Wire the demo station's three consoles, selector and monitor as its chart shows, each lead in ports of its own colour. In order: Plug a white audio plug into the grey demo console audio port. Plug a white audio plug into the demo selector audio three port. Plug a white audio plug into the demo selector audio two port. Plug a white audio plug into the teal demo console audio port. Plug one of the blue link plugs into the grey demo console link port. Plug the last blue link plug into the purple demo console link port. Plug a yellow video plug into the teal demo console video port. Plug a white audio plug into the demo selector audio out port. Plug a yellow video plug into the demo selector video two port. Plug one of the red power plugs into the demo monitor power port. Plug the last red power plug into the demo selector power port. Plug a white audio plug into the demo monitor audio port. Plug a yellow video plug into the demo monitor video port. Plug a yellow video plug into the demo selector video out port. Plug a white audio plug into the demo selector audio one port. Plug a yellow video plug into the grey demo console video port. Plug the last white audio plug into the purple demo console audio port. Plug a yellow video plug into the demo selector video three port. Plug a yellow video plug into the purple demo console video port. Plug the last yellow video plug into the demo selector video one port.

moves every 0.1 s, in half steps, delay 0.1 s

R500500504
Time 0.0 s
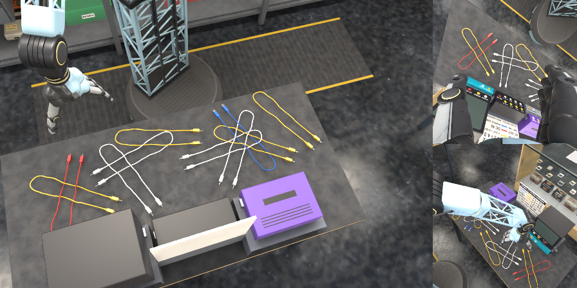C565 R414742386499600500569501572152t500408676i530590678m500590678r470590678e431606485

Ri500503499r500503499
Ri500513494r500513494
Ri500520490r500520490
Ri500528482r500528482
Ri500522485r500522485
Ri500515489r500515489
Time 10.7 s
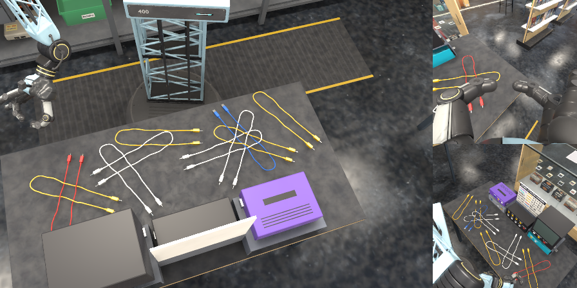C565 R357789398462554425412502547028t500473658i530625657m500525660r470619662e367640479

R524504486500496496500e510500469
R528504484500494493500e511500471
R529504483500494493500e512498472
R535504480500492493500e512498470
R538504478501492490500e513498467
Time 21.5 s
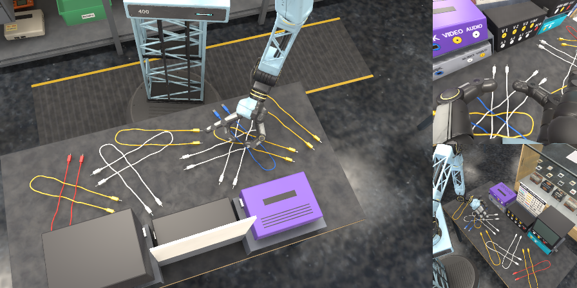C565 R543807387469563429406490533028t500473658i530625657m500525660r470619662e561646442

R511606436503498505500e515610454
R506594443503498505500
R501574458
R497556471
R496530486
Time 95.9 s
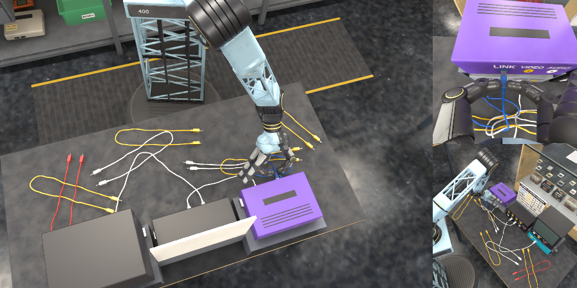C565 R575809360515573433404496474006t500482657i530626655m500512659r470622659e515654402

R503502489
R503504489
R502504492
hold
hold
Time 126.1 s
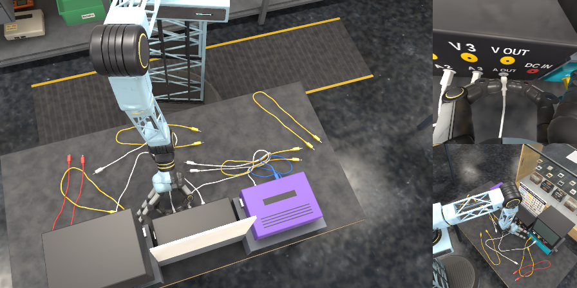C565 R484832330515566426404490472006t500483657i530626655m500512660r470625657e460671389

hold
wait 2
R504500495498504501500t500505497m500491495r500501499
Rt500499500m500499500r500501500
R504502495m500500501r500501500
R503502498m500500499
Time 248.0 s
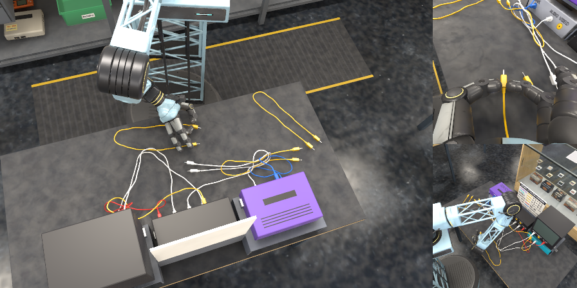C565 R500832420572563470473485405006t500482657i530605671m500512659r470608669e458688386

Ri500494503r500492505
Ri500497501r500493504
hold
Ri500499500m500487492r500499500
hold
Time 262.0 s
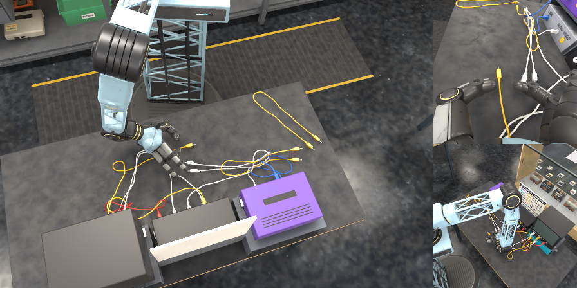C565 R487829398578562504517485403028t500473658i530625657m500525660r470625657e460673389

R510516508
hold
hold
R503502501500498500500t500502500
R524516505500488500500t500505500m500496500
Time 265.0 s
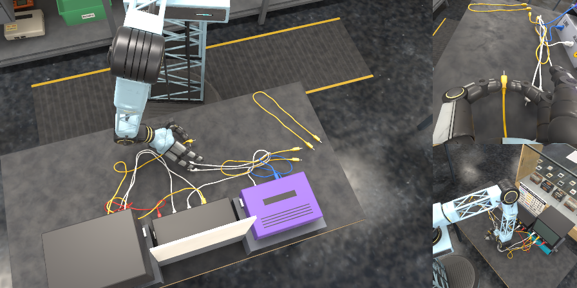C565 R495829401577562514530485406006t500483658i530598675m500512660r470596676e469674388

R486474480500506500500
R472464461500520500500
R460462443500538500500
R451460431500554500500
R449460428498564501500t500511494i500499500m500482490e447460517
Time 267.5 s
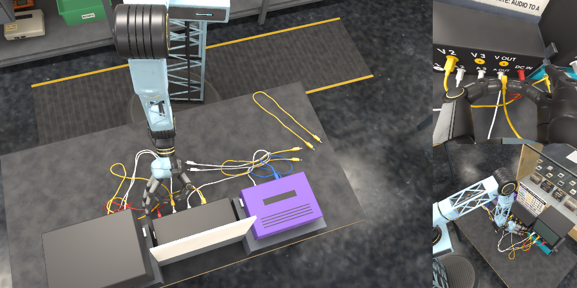C565 R482818337510563423405484474006t500483658i530589678m500512660r470591678e473658392

Ri500521489r500521489
Ri500520488r500520488
Ri500519486r500519486
Ri500515488r500515488
Ri500511491
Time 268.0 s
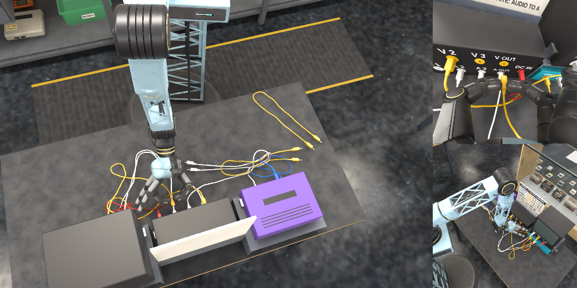C565 R482818337510563423405484474006t500483658i530618662m500512660r470620661e474658392

hold
hold
hold
R501500495
R505500488497502499500
R505500485
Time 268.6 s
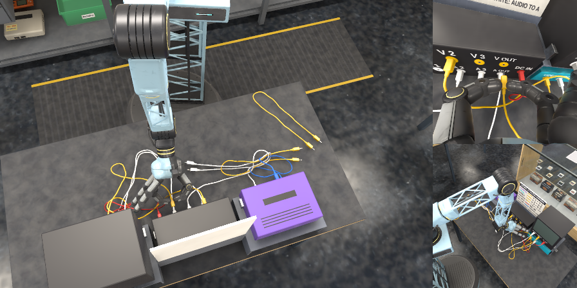C565 R482818335510563423405484474006t500483658i530626655m500512660r470627655e474658392

R504500491
R503500494
R503502494
R503506494
R503508494
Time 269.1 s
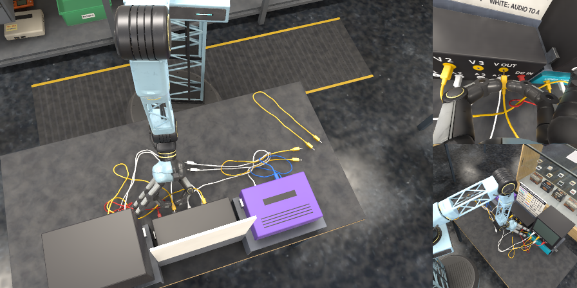C565 R483818332510562422405484475006t500483658i530626655m500512660r470627655e474659392

R503506494
R504500491
R505500488
R503500489
R502502492
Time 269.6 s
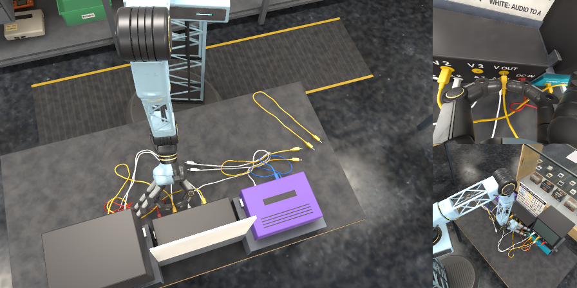C565 R484819330510562422405484475006t500483657i530626655m500512660r470627655e474660392

hold
hold
hold
R502502492
R503502489
R505504485
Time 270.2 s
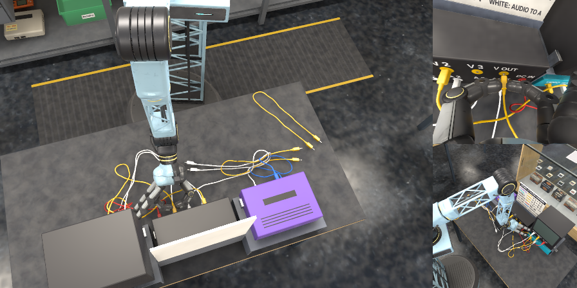C565 R484819330510562422405484475006t500483657i530626655m500512659r470627655e475660392

R508504482e514512496
R507502480e510512497
R507502480e505510497
hold
hold
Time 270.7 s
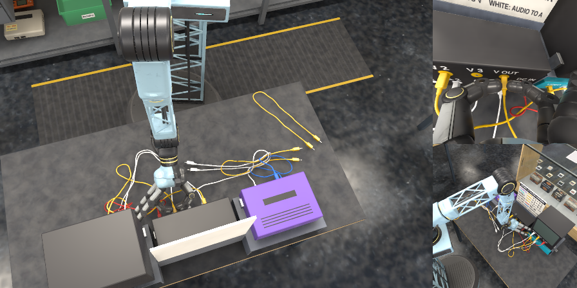C565 R485819328510562422405484475007t500483656i530626655m500513658r470627655e476660392

R501502495
R500500500
R499500503
R498500504
hold
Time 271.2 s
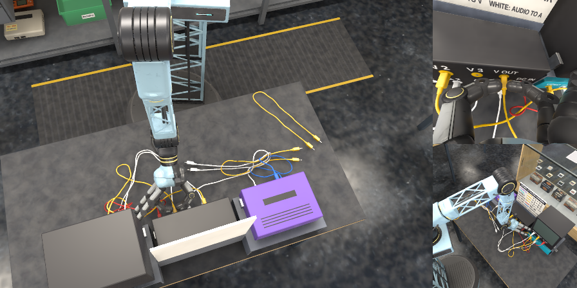C565 R485818329510562422405484475006t500483657i530626655m500512659r470627655e476660392

R499502503
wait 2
Rt500505498m500491496
R499500503499502498500t500500499m500499500
Rt500499500m500501500
R499502503500500500500
Rt500499500
R500498504m500501500
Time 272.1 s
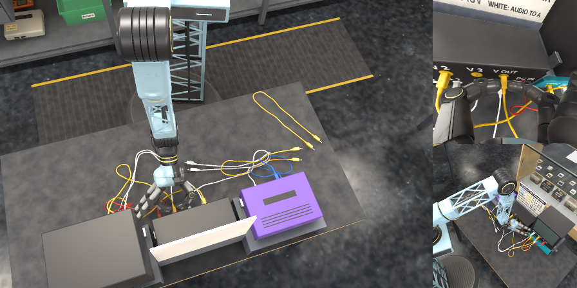C565 R485818329510562422404484475010t500481657i530626655m500514660r470627655e475660392

R498488517500502500500t500495500m500505500
R499474531500506500500t500490500i500499501m500511500r500499501
R508460546498522501500t500492500
R518452559500538500500t500496500m500506500
R530460559501546502500i500499501r500499501
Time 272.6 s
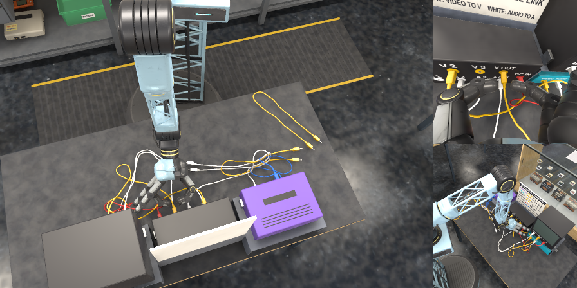C565 R484813334504562422403484482026t500474657i530626656m500523660r470626656e478654394

R533472553501546502500
R534480547501546502500e596486525
R536486546501548502500e591494525
R539490547498550501500e573502518
R538494545498550501500e537512504
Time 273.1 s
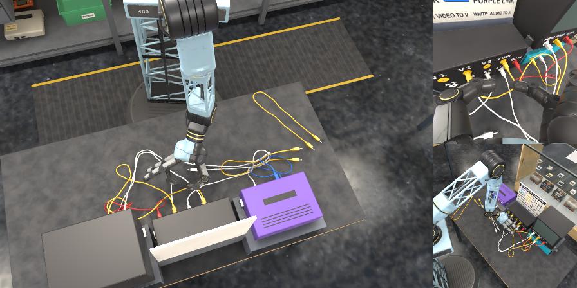C565 R492805348473562427404484523028t500473657i530625657m500525660r470625657e500647401

R536500546501552502500e502526487
R537506548503556501500e477546472
R541514550500562500500e478560466
R541526550500568500500e501576469
R541542550503570501500e519588473
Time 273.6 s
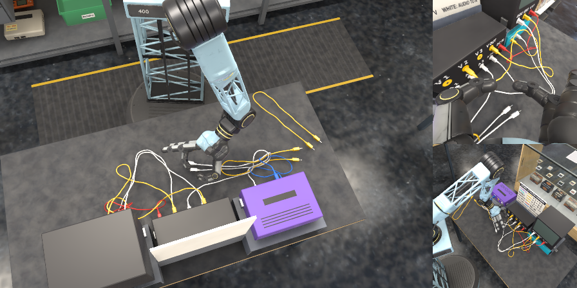C565 R501805360441562448426485566028t500473657i530625657m500525660r470625657e502653398

R539558547503572501500
R530572540500570500500e526606478
R525584534500566500500e518610480
R514584529500556500500
R498572517502538499500
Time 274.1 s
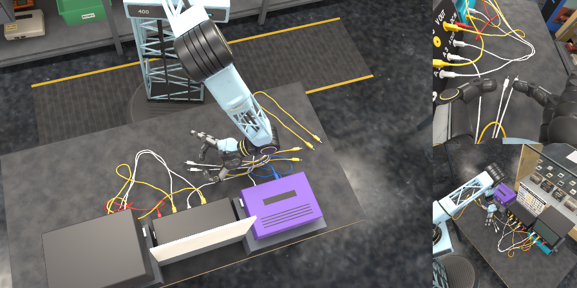C565 R510821373422562493480485597028t500473657i530625657m500525660r470625657e508677393

R489552509502520499500
R491526505
R498508504
hold
hold
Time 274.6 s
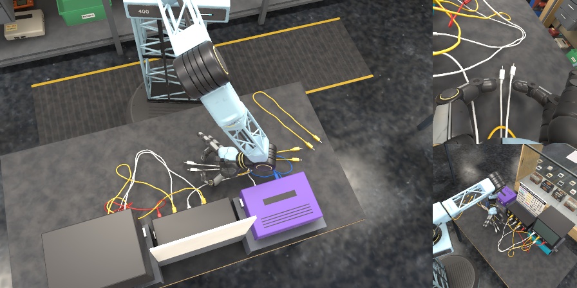C565 R509832375422562508498484599028t500473657i530625657m500525660r470625657e506690390

R470518501499504498500t500503500m500498500
R448532502499506498500t500506500m500495500
R457532502500504500500
R485522502m500496500
R502518503t500503500m500495500
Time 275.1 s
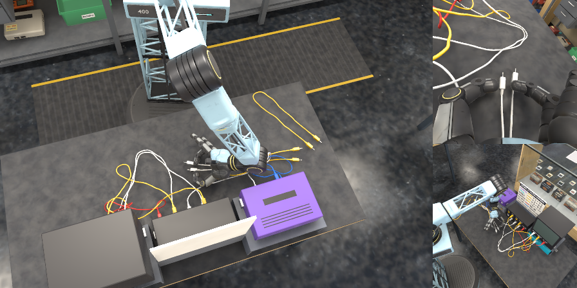C565 R501837375422562510501485599020t500477657i530625657m500521660r470625657e502692389

R501516502
Rt500503500m500496500
R498508504t500503501m500496501
Rt500503501m500496501
Rt500504500m500499500
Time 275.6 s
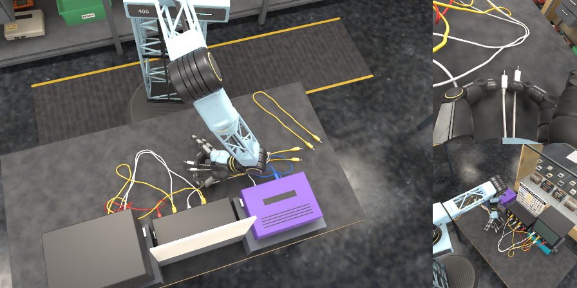C565 R502839375422562510501486599011t500481657i530625657m500515660r470625657e503694389

Rt500507496i500497503m500488493r500498502
Rt500515491i500494505m500475484r500494505
Rt500521486i500493506m500467475r500491508
R499504505i500492506r500492507
R498498504i500492506m500468477r500492506
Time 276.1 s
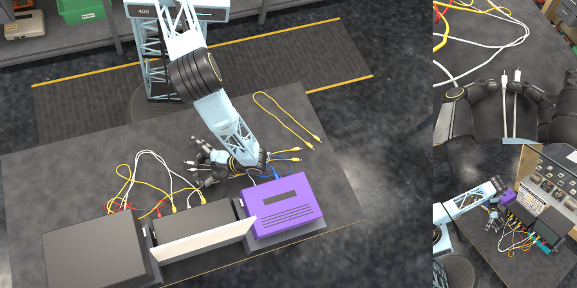C565 R502839375423563510501486599007t500483657i530620661m500513659r470622660e503694389

R498488504t500521487i500492506r500491507
R499476503i500492505r500491507
R499468503i500492505m500468476r500495503
R499462503t500519488i500492505m500471480r500497502
R500462500t500516491i500492505m500475484r500496503
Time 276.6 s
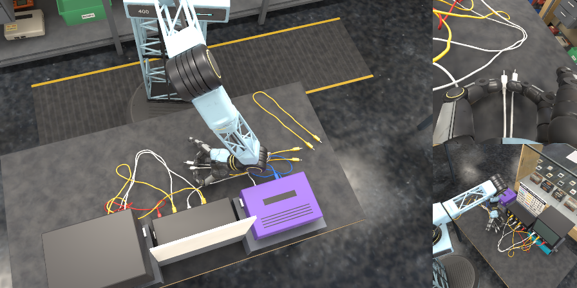C565 R502835376423562510501485599006t500483657i530608670m500513659r470608670e502690389

R498478501t500512493i500492505m500480488r500498501
R499492503t500510495i500492504m500483491r500500499
Ri500496502r500502499
Ri500499500r500499500
R501500502i500499500r500497501
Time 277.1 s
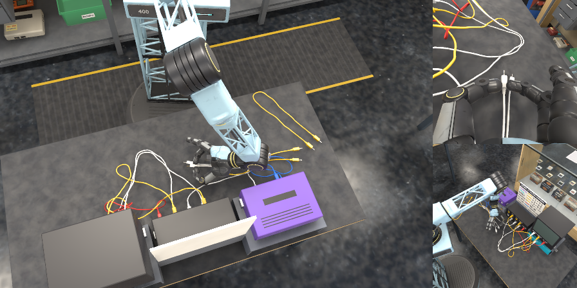C565 R502829375422562510501485599006t500483658i530597676m500513660r470604672e501685389

R513492502500496500500r500501499
R524484502500488500500
R535488496500466500500t500511494i500498500
R537498488500446500500
R533504481499434498500t500512493i500499500m500482489r500506496
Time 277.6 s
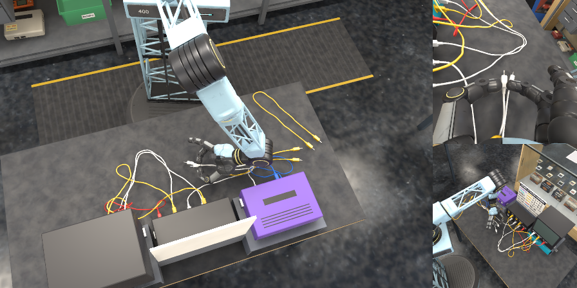C565 R506827375422562501489484598006t500483658i530595676m500513660r470602674e505683391

R526506480499432498500t500514492m500478486
R518508480499430498500t500516490i500501500m500475483
R516506479500430500500t500518489m500472481
R514506480500430500500t500520487m500470478
R511506480499432498500t500521486m500467475
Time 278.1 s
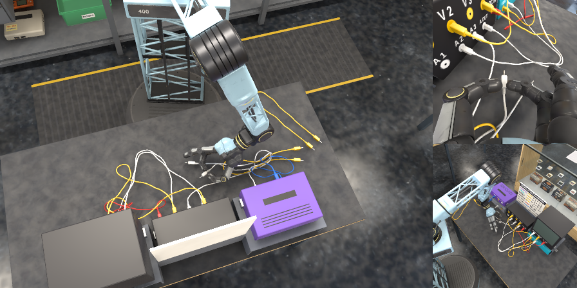C565 R513828367436563456434484573006t500483658i530595676m500512660r470603674e517676396

R511506480499434498500
R508506479499436498500e508490507
R507506477499438498500
R509504476500438500500
R507506473500440500500
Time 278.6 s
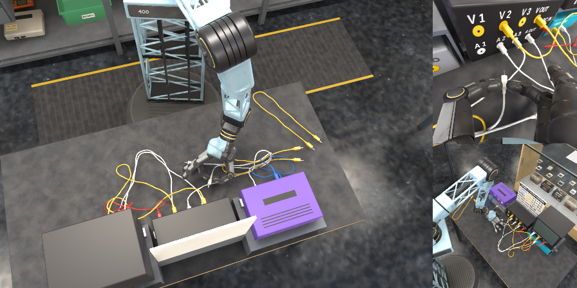C565 R518830360472563428404484523006t500483658i530595676m500513660r470603674e521672399

R507506468502442499500
R508506465501448497500t500522485
R507506464499462498500
R503506470499480498500
R504504484
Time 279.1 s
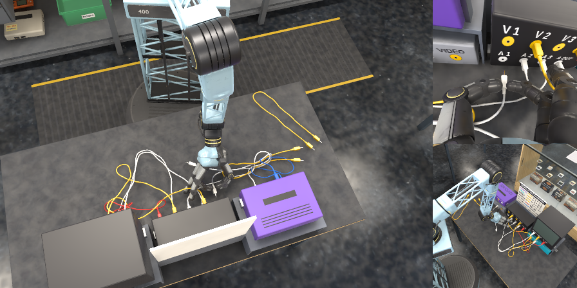C565 R521831351507563423404483477006t500484658i530595676m500513660r470603674e512672395

R501500497500498500500t500520487i500499500m500469478
R498500501500498500500t500522485m500467475
Rm500466474
hold
hold
